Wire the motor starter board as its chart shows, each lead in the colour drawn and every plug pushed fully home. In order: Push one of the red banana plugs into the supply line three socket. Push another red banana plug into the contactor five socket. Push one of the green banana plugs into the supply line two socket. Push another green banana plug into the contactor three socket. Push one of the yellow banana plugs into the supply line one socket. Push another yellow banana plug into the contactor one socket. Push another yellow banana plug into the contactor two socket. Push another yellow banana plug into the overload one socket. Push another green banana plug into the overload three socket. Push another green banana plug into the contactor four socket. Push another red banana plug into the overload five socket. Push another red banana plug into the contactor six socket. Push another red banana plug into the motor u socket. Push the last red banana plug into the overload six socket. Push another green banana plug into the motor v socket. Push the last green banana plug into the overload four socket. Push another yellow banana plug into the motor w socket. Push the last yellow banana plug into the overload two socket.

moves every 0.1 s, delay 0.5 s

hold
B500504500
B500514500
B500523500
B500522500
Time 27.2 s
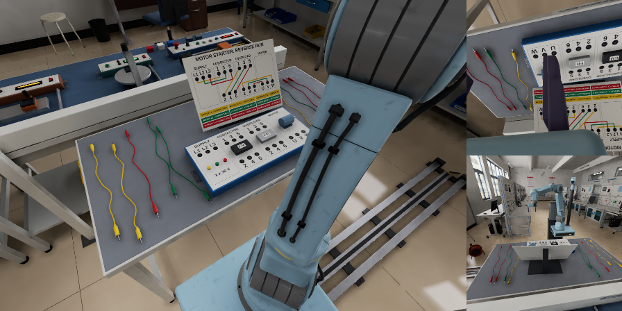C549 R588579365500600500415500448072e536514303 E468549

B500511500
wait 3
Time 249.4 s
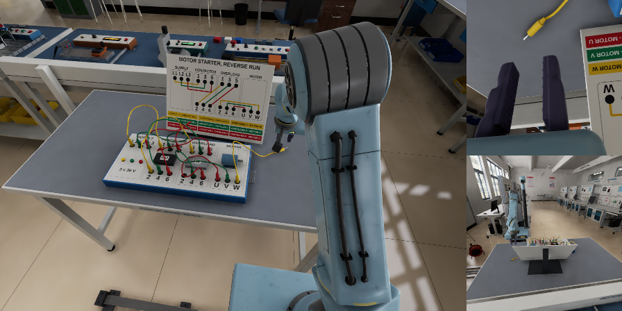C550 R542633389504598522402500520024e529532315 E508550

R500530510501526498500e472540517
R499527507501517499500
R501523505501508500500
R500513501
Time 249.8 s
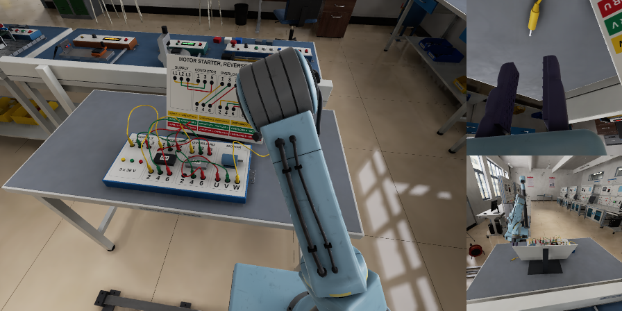C550 R540639398517597520422500563024e514543322 E508550

hold
R500500500
hold
R501499500500498499500
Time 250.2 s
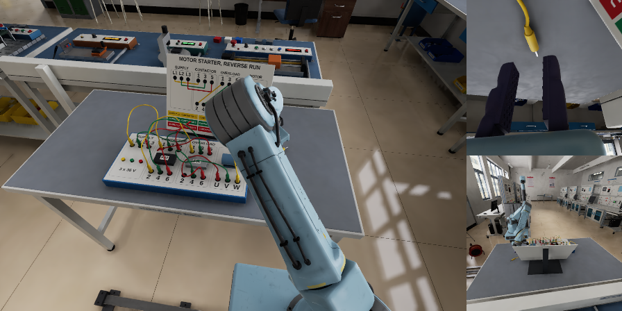C550 R540651402525596514451500587024e503559329 E508550

R503492500500489499500
R506487500500479499500
R507487500500473499500
R504491499501470499500
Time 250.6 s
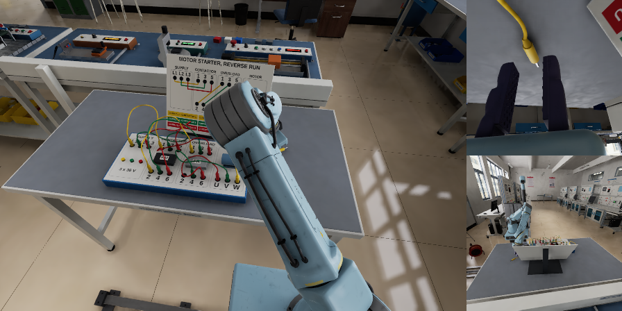C550 R540654403525596514453499588024e503561331 E508550

R503493499501468499500
R504492499501468500500
R504493500501469500500
R504494499501469500500
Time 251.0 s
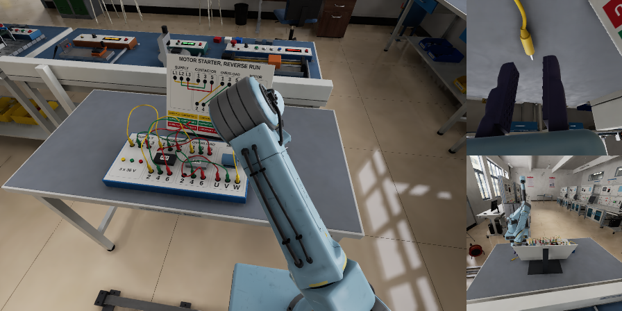C550 R542651403524595518439500579024e507556330 E508550

R504494499501468500500
R505494499502468500500
R505495498502469500500
R506496498501469500500
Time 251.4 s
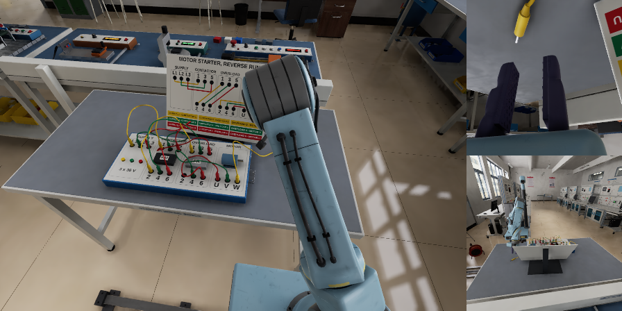C550 R543648403514595528410500543024e521546328 E508550

R507496499501469501500
R507497499501468501500
R508498499501468501500
R508499499501468501500
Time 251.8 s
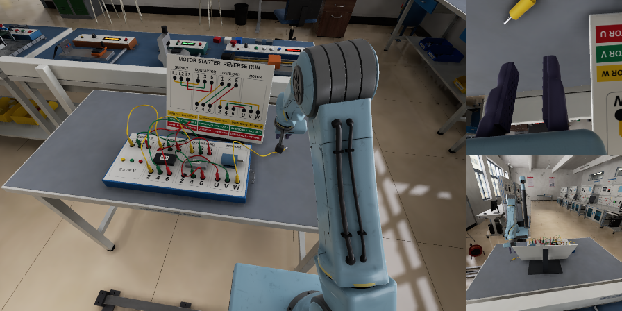C550 R545645402500594533400501497024e540540327 E508550

R509501499501469502500
R508503498500469502500
R508504499500469501500
R507504499501468501500
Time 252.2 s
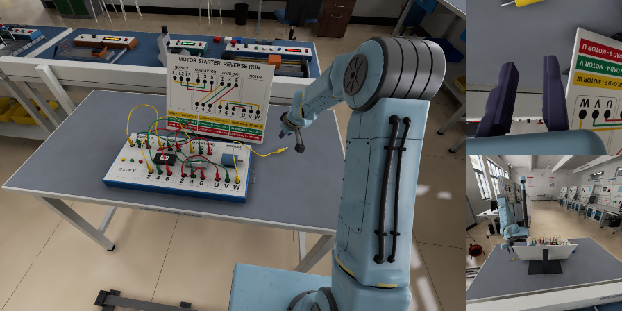C550 R548644402484594531412501452024e559539327 E508550

R507505499501468502500e520519509
R507506499500469502500
R505507500500468502500
R506508500500468501500
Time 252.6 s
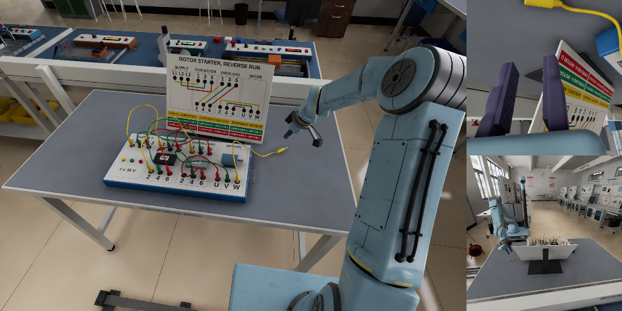C550 R551644401470593520444500417024e575544328 E508550

R506509500499469501500
R505511500499470501500
R505515500500478501500
R505517500500487501500
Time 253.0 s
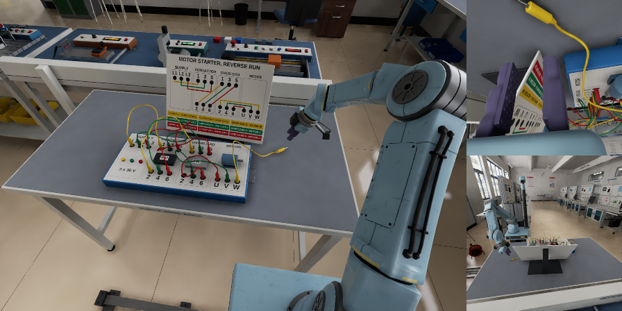C550 R554645401463593507483500401024e584552332 E508550

R503512500
R501504500500498500500
hold
R500500500
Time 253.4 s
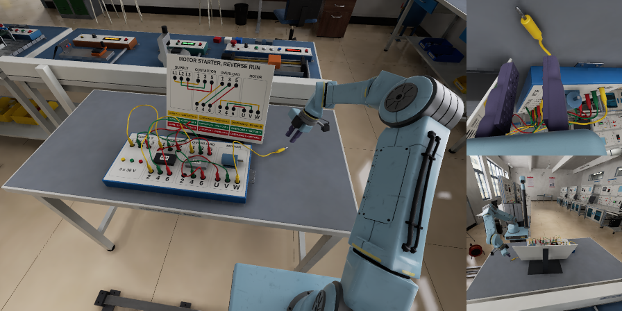C550 R557650401463592486535500406024e587562338 E508550

R499499500500502500500
R496494500500512499500
R493489500500522499500
R493488500500528499500
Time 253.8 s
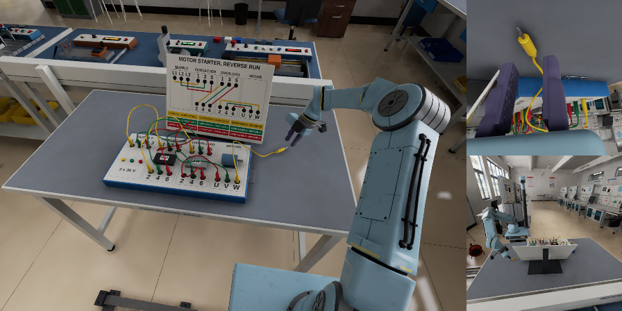C550 R558655401464591481547500411024e588567341 E508550

R494491500500531499500
R494494500500531499500
R494494500500531499500
R494494500500532498500
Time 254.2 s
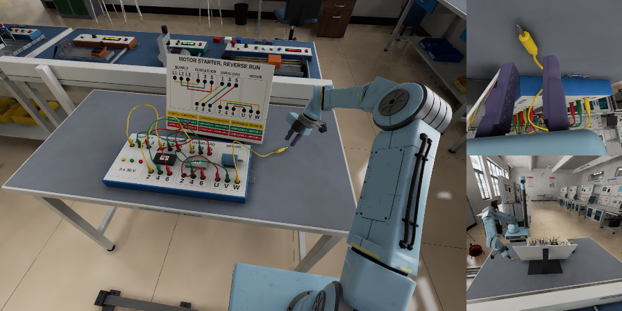C550 R557654400464592483540499408024e588565339 E508550

R494495500500532498500
R494496500500531499500
R494496501500531499500
R493495501499532499500
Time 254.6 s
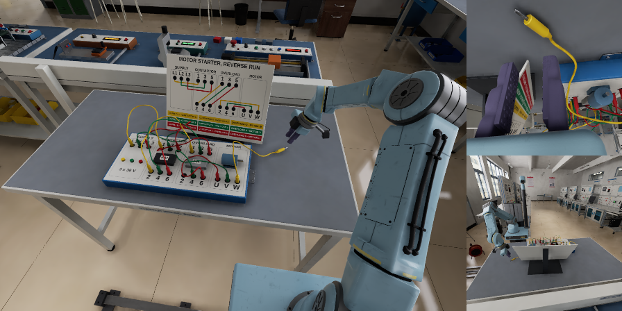C550 R555650401461592498503499400024e586556334 E508550

R493495501499532499500
R493496501499532499500
R493497501499531499500
R493498502498531499500
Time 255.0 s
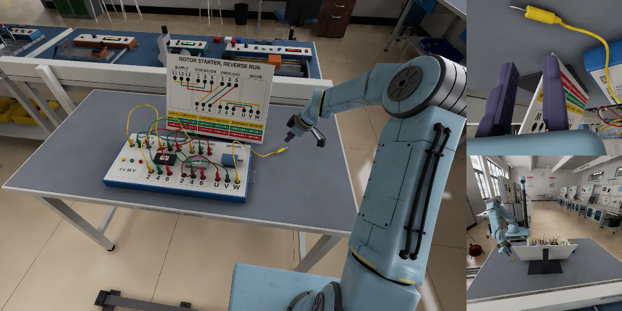C550 R552648401468593518451500413024e579547330 E508550

R493499502498532499500
R492500502499532499500
R492501502499531499500
R493503502498532500500
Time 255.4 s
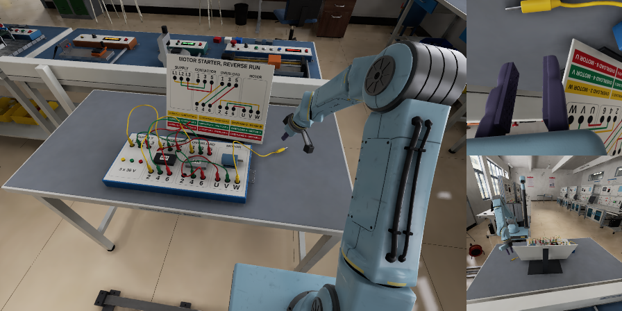C550 R549645401480594529416500445024e564540328 E508550

R494504502498532500500e449513501
R495505502499531500500
R494505502499531500500
R497506502498532500500
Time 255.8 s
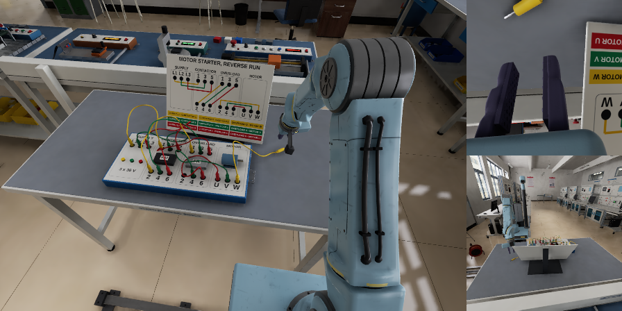C550 R546645402496594533401500489024e545539327 E508550

R497507501498532500500
R497509501499532500500
R496510501499530501500
R496514501499522501500
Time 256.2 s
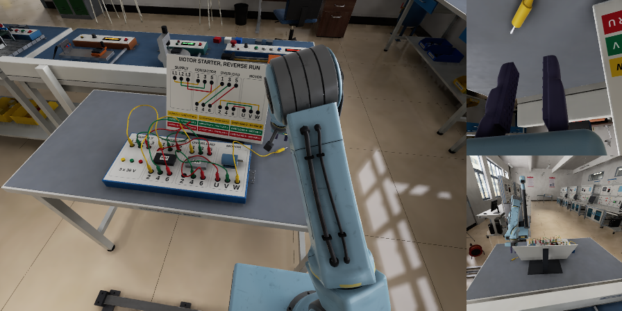C550 R544646403511595530407500536024e524544327 E508550

R497516501500514500500
R498511501500506500500
R499504500
hold
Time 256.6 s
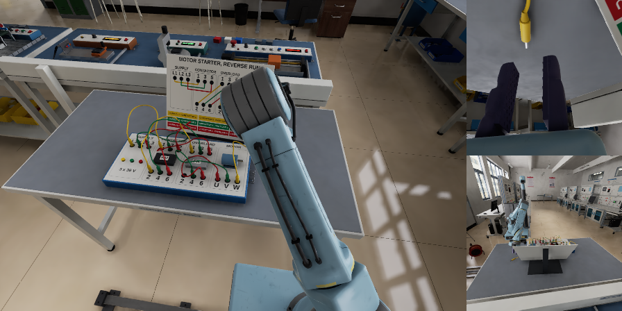C550 R542649403523595520434500575024e509554329 E508550

hold
R508506500
R515512501
R516517501
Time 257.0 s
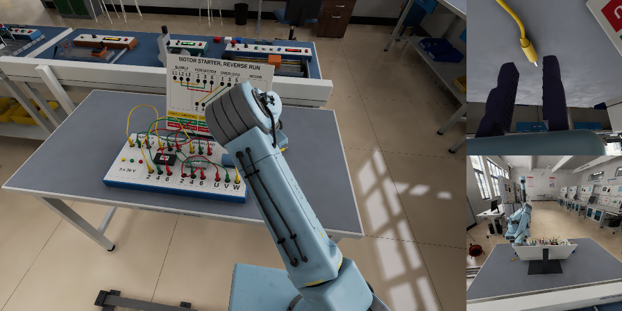C550 R541654404526596513454500589024e503562332 E508550

R511519500
R506516500
R503511500
hold
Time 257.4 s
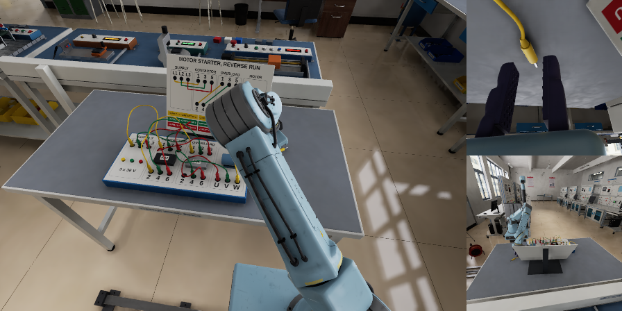C550 R542655404526596514453500589024e504562332 E508550

R500502500
hold
R500500500500500500476
hold
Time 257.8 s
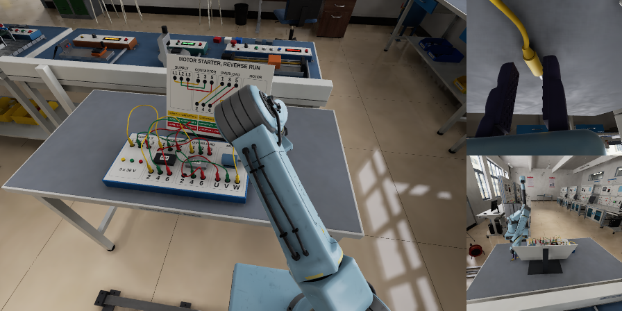C550 R547663404526596513454500589024e507566336 E508550

hold
hold
hold
hold
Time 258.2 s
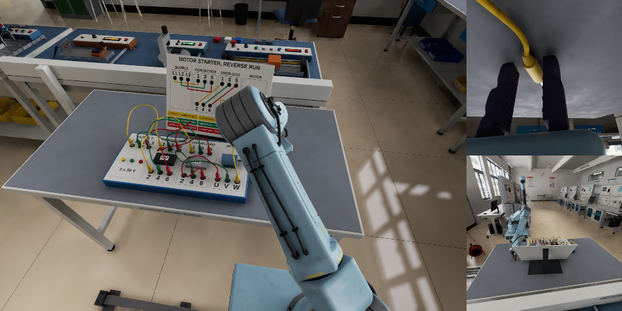C550 R547664404526596513453500588024e507566337 E508550

hold
hold
R500485499
R499469497
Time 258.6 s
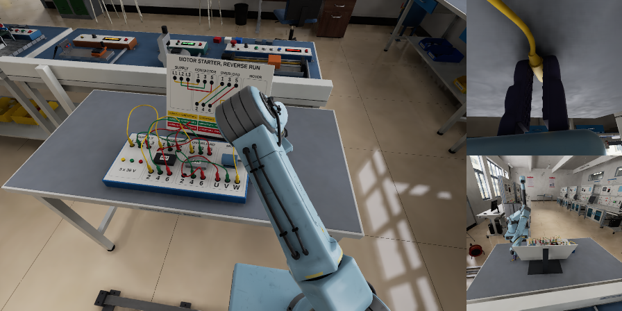C550 R547664404526596513453500588010e507566337 E508550

R498454492499498502500
R498447488498495503500
R498443485496491506500e516459474
R497443482494487508500
R497445480492483509500
R496447478491480510500
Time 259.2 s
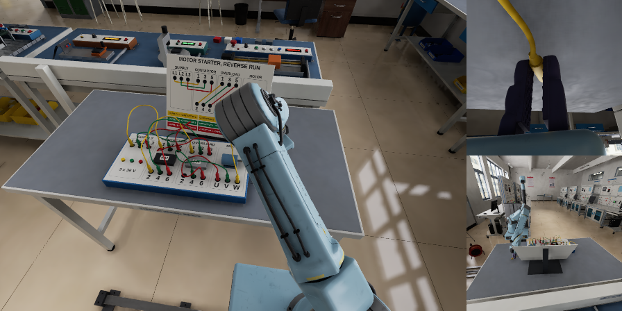C550 R547658403526596514453500588010e507562334 E508550

R495451476489478511500
R495455474488476510500
R494458471487475509500
R492462468486475508500
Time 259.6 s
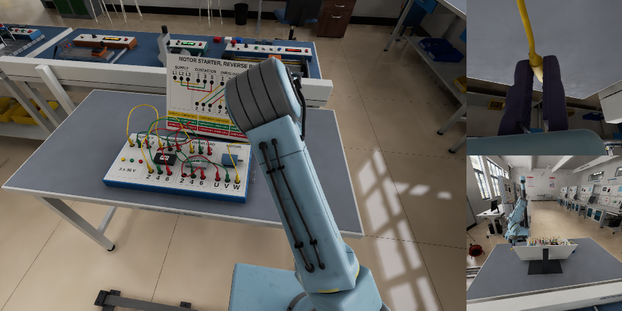C550 R546634397516598511442500582010e514545323 E508550

R488467465486474507500
R483472463485474505500
R476479467485473503500
R469485472485472502500
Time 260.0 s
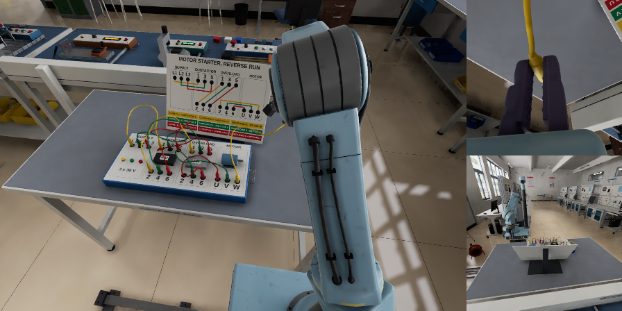C550 R544612387500600499419501559010e527531313 E508550

R463490478486472501500
R460493484486472499500
R461497491487472497500e476511511
R462498494488472497500e474513512
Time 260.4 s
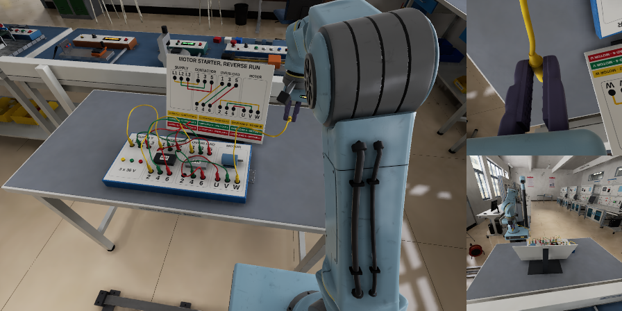C550 R539598372495597477403501525010e533525305 E508550

R462499496489471496500
R464500498490471495500
R466501499491471494500
R466501500492470493500
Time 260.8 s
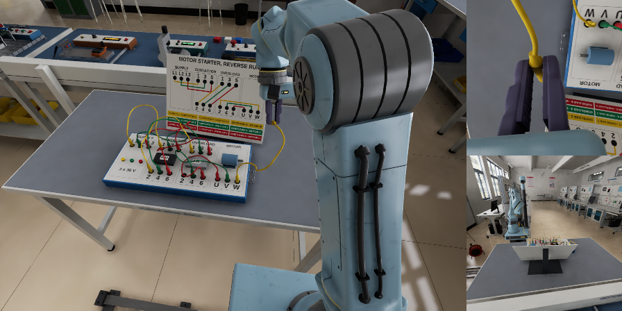C550 R524592362508590458401501483010e529526305 E508550

R467501501493470492500
R468502501494470492500
R470503502495470492500
R471503503496470491500
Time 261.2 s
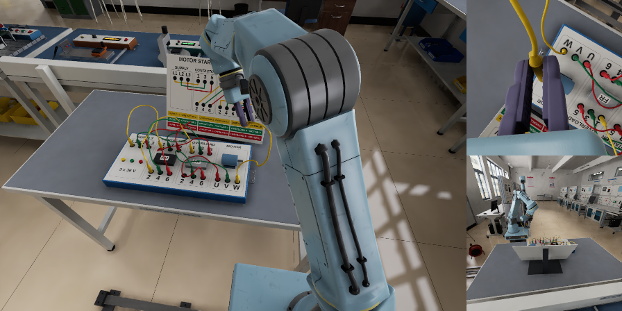C550 R508592360533581452417501444010e518532310 E508550

R471504503498471491500
R471505503499471491500
R472506503500470491500
R472509504501469490500
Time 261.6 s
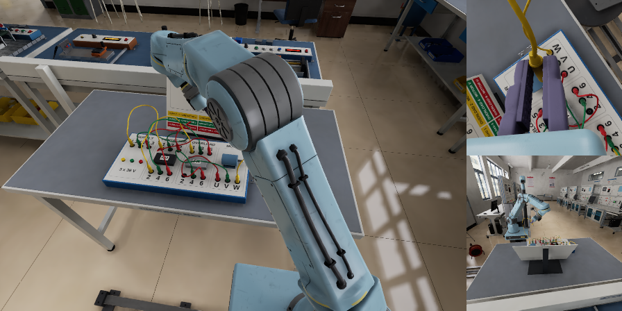C550 R494592360561571465450500413010e506539311 E508550

R473511504502470491500
R474514504502471492500
R476520504504470492500
R479526504505470492500
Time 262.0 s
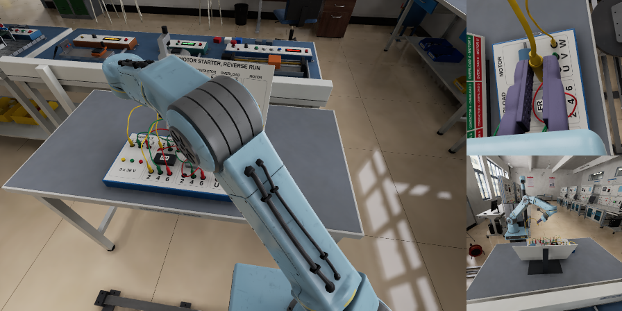C550 R481594362579561494492500400010e494544306 E508550

R484534503505470493500
R489541502506471494500
R493548502506473496500
R496554501505476497500
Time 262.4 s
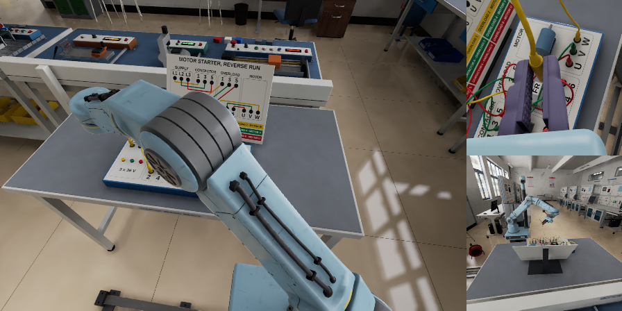C550 R469598363581549531536499407010e488546300 E508550

R498554501503484498500e488521512
R500549501502491499500
R501539501
R501529500
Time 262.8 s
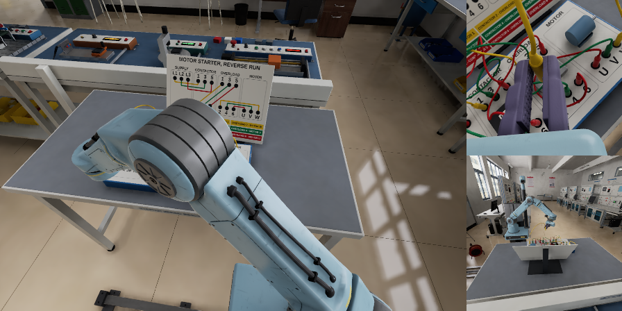C550 R461612365564536568573500432010e486546298 E508550

R500516500
hold
hold
hold
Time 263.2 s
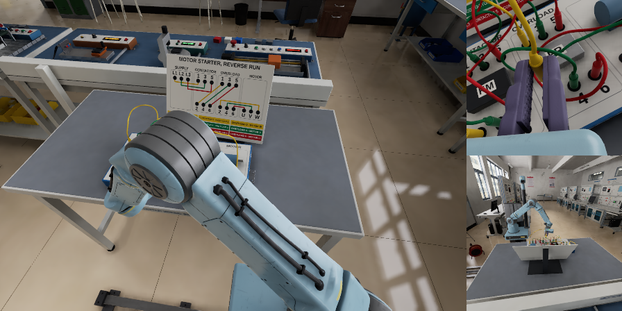C550 R460635365546530584588500452010e481554301 E508550

R500502500501500499500
R499505500502500498500
R499506500502500498500
R500505500
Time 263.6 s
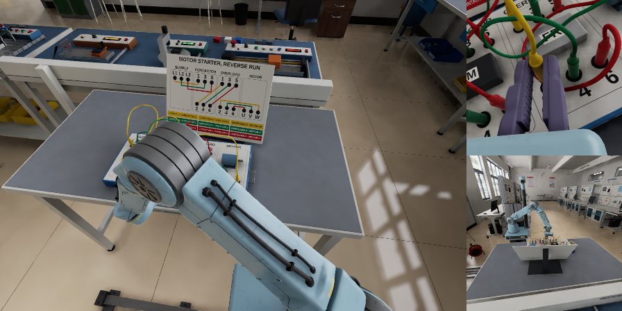C550 R460643365545530584588500453010e478559303 E508550

R500504500
R500506500
R500508500
R500510500
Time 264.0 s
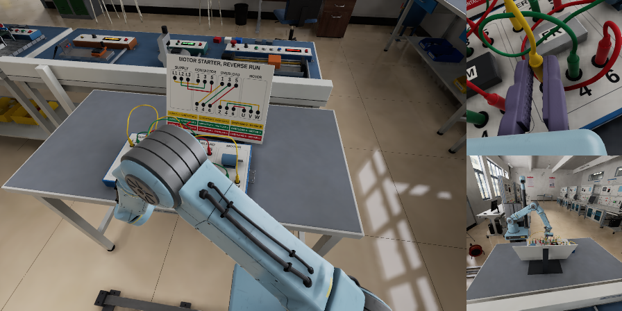C550 R460644365545528585588499453010e477560303 E508550

R500511500
R500512500
R501511500
hold
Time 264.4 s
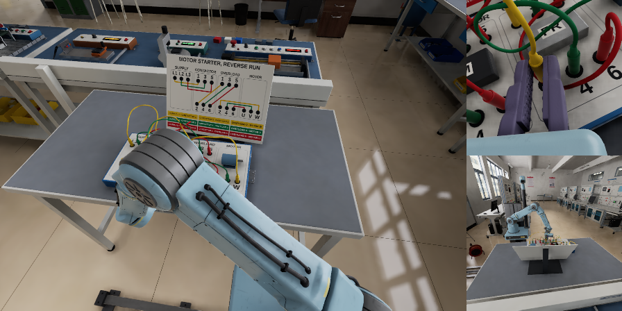C550 R460646365545527585588499453010e475563303 E508550

R500505500
R500502500
R500503500
R500505500
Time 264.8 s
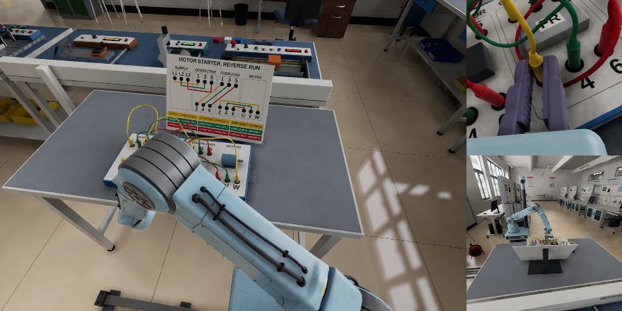C550 R459649366546526585588500453010e473565304 E508550

hold
hold
R500497500
R500487500
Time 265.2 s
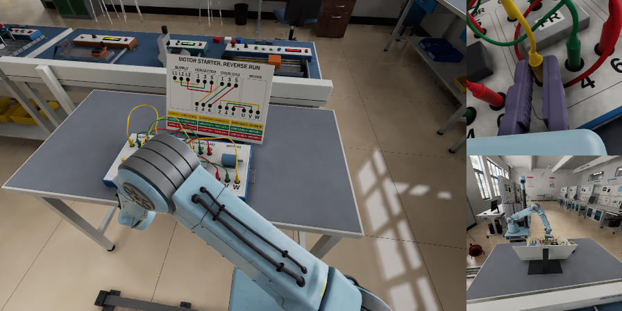C550 R459649365546526585588500453010e473566304 E508550

R501475499e512480498
R501466500
R502465502
R504468504
R507477507
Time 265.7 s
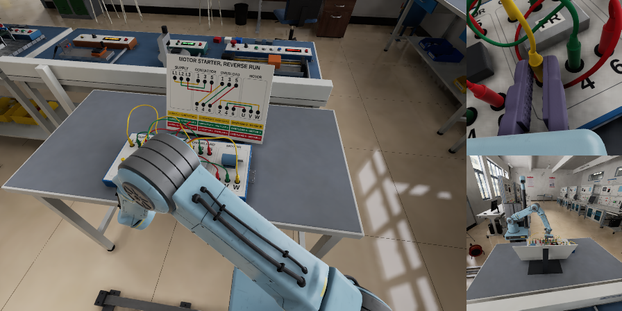C550 R460648365546527585588499453010e474565303 E508550

R508491509
R505510506
R502524502
R500530500
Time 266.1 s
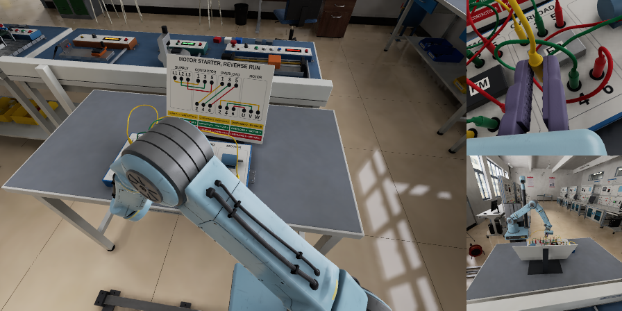C550 R460634366545527585588499453010e479556301 E508550

R500527500
R499520499
R497513497
R493506492
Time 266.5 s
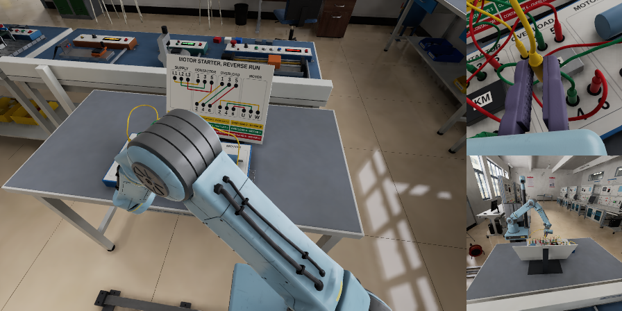C550 R463634368546527585588499453010e482552302 E508550

R489502488
R487500486
R488500488
R495499496
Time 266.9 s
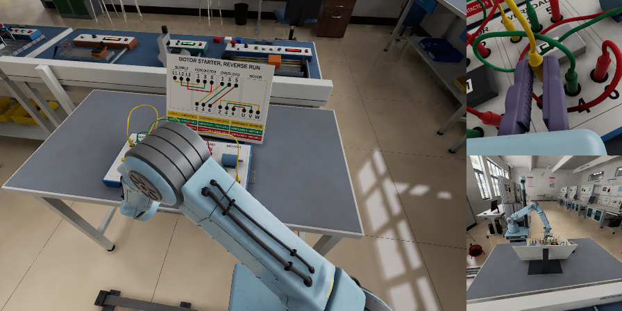C550 R463643368546527585588499453010e478560304 E508550

R503500503e503499505
R508500507e506498508
R507500507
R504501505
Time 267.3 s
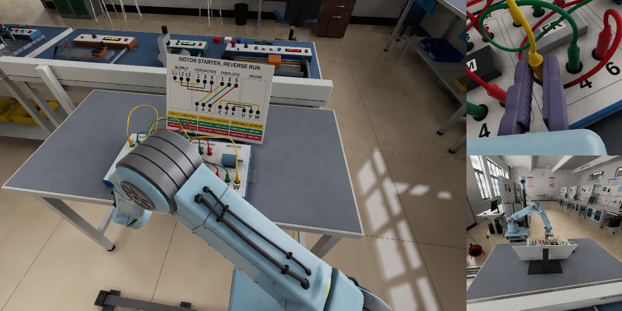C550 R458645363545527585588499453010e475562302 E508550

hold
R500503500
R500505499
R500508500
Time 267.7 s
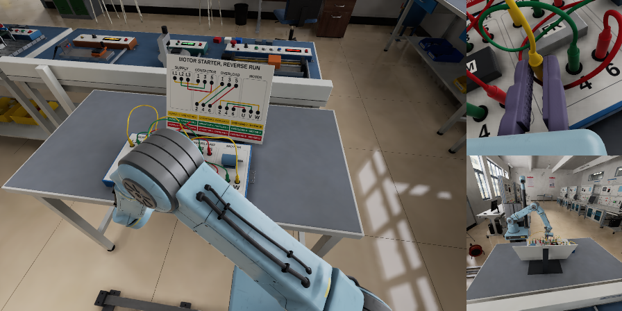C550 R459645364546527585588499453010e475562302 E508550

R500510500
R500512499
R500512500
R500510500
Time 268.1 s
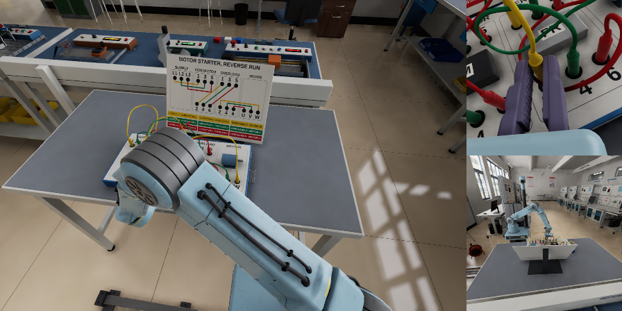C550 R460646365545527585588499453010e476562303 E508550

R500509500
R501503500
R501500500
R501501500
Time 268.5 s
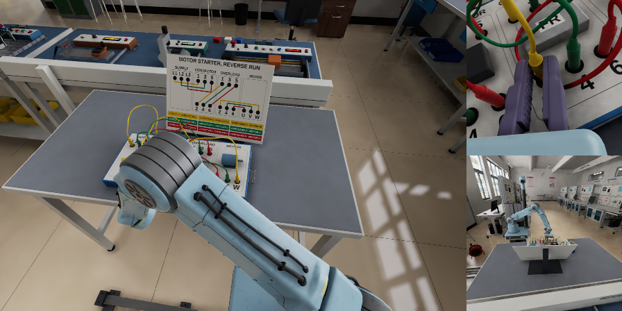C550 R459649365546526585588500453010e474565304 E508550

R501503499
hold
hold
R500503500499500499510
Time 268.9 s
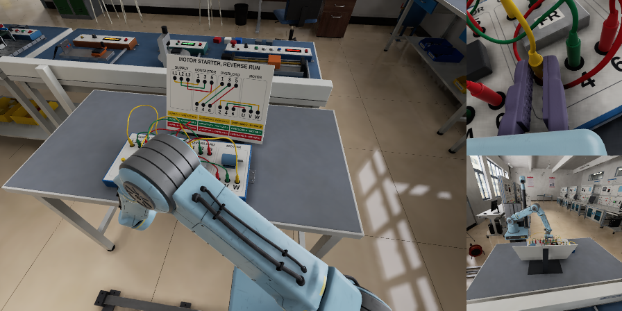C550 R460650365545526585588500453010e474566304 E508550

R500503500499500499508
hold
hold
R500499499
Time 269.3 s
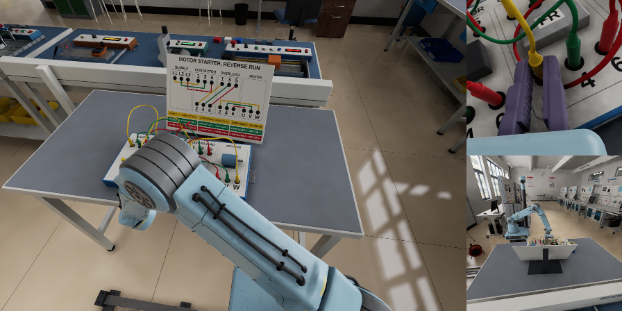C550 R460650365545526585588500453010e474566304 E508550

R500499497
R498495491500500501500
R494488483
R494475475499500501500
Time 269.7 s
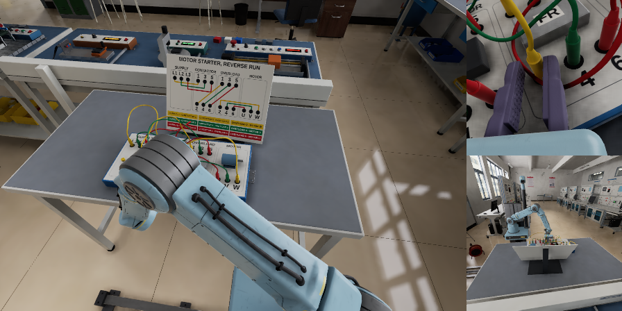C550 R460651365545526585588499453018e473566304 E508550

R497461470498500501500
R504450470495500503500e528453481
R513448474491501505500e541447486
R524450477487501506505
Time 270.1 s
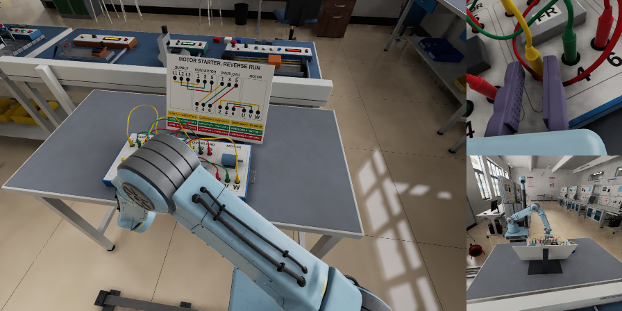C550 R459649363545527585588499453018e474565303 E508550

R535456478485500508500
R545466481484500509500
R553474484483501509500
R557481484482501508500
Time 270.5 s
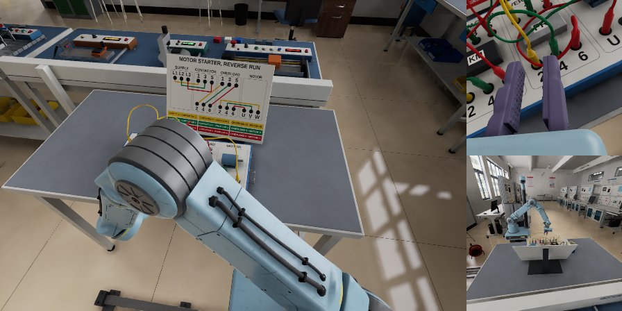C550 R459631350544533584589500454018e480551295 E508550

R559486486483500509500
R560488486483500509500
R559489487483501509500
R557489488483501509500
